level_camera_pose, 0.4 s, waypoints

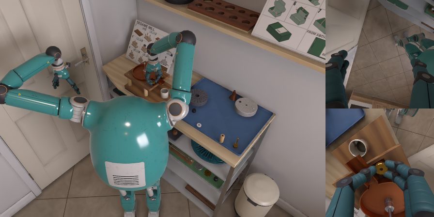R -59 1052 1235, -1 100 0, -94 -1 -33, 13, tips 0 -14 144, 12 18 146, -12 14 145. L -539 959 1061, 1 100 0, 93 -1 -37, 126, tips 0 75 145, 12 -74 147, -12 -74 147. Base. Camera 1198, 0 73 69, 100 0 0
R485763559499600500406499467013t500500500i500500500m500500500 L365740515501600500593499463126t500500500i500500500m500500500 B500500500

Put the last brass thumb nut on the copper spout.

R486763558500600500401500515000t500524488i500478490m500481491
